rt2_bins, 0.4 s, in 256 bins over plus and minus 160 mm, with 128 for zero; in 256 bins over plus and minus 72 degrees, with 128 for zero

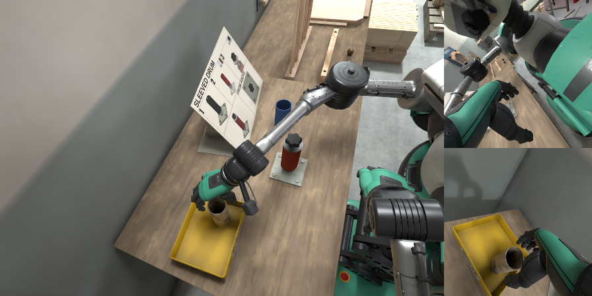R 577 228 131, 0 0 -100, 87 49 0, 73, tips 15 3 125, 21 90 126, 4 90 126, -12 91 122, -27 89 109. L 232 150 256, 1 0 -100, 9 100 0, 85, tips 15 3 124, 21 -97 125, 4 -97 125, -13 -97 122, -28 -98 106. Base. Camera 382 411 775, 33 -46 -82, -90 -40 -14

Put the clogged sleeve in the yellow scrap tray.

0 92 104 167 128 128 128 0 128 117 126 128 138 127 128 140 127 128 139 128 128 137 123 128 128 128 128 128 128 27 128 128 128 128 128 128 128 128 128 128 128 128 128 128 128 128 128 128
